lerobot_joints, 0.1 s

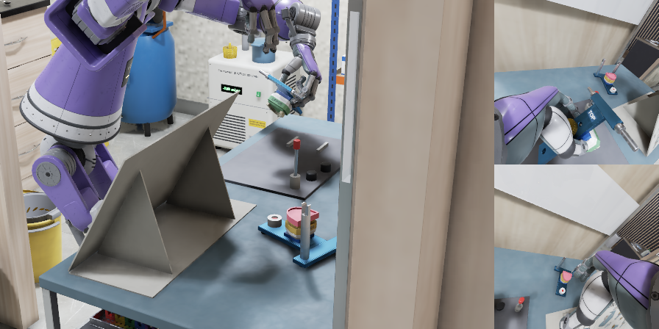R joints 152 48 -103 125 91 -111 122, 411 -213 359, 0 0 -100, 58 -82 0, 72, tips 15 3 125, 24 90 126, 7 90 125, -10 40 66. L joints 82 37 -62 101 89 -65 42, 449 -18 174, -53 -47 -71, -81 51 27, 38, tips 14 -21 124, 23 -74 125, 7 -74 126, -10 -43 56. Torso joints 467. Base. Camera 647 -1857 798, -15 90 -40, 99 16 0
{"right_j1.pos": 152.3, "right_j2.pos": 48.2, "right_j3.pos": -103.2, "right_j4.pos": 124.6, "right_j5.pos": 91.1, "right_j6.pos": -111.4, "right_j7.pos": 122.1, "right_grip.pos": 75, "right_thumb_x.pos": 15.3, "right_thumb_y.pos": 3.1, "right_thumb_z.pos": 124.9, "right_index_x.pos": 23.7, "right_index_y.pos": 89.9, "right_index_z.pos": 125.6, "right_middle_x.pos": 6.7, "right_middle_y.pos": 89.7, "right_middle_z.pos": 125.3, "right_ring_x.pos": -10.1, "right_ring_y.pos": 40.4, "right_ring_z.pos": 65.9, "left_j1.pos": 82.0, "left_j2.pos": 36.6, "left_j3.pos": -61.6, "left_j4.pos": 101.3, "left_j5.pos": 89.2, "left_j6.pos": -64.9, "left_j7.pos": 41.7, "left_grip.pos": 40, "left_thumb_x.pos": 13.8, "left_thumb_y.pos": -20.9, "left_thumb_z.pos": 124.1, "left_index_x.pos": 23.3, "left_index_y.pos": -73.9, "left_index_z.pos": 125.3, "left_middle_x.pos": 6.5, "left_middle_y.pos": -74.3, "left_middle_z.pos": 125.8, "left_ring_x.pos": -10.2, "left_ring_y.pos": -42.6, "left_ring_z.pos": 55.9, "t1.pos": 467.1, "forward.pos": 0.0, "left.pos": 0.0, "turn_left.pos": 0.0}

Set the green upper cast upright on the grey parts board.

{"right_j1.pos": 152.2, "right_j2.pos": 48.1, "right_j3.pos": -103.1, "right_j4.pos": 124.6, "right_j5.pos": 91.1, "right_j6.pos": -111.4, "right_j7.pos": 122.3, "right_grip.pos": 75, "right_thumb_x.pos": 15.3, "right_thumb_y.pos": 3.2, "right_thumb_z.pos": 124.9, "right_index_x.pos": 23.7, "right_index_y.pos": 89.7, "right_index_z.pos": 125.7, "right_middle_x.pos": 6.8, "right_middle_y.pos": 89.6, "right_middle_z.pos": 125.3, "right_ring_x.pos": -10.1, "right_ring_y.pos": 40.4, "right_ring_z.pos": 65.6, "left_j1.pos": 83.6, "left_j2.pos": 35.5, "left_j3.pos": -64.4, "left_j4.pos": 104.6, "left_j5.pos": 81.8, "left_j6.pos": -65.2, "left_j7.pos": 36.3, "left_grip.pos": 24, "left_thumb_x.pos": 18.0, "left_thumb_y.pos": -50.3, "left_thumb_z.pos": 115.1, "left_index_x.pos": 21.7, "left_index_y.pos": -57.7, "left_index_z.pos": 121.5, "left_middle_x.pos": 6.0, "left_middle_y.pos": -55.7, "left_middle_z.pos": 119.5, "left_ring_x.pos": -10.1, "left_ring_y.pos": -42.7, "left_ring_z.pos": 55.8, "t1.pos": 467.3, "forward.pos": 0.0, "left.pos": 0.0, "turn_left.pos": 0.0}
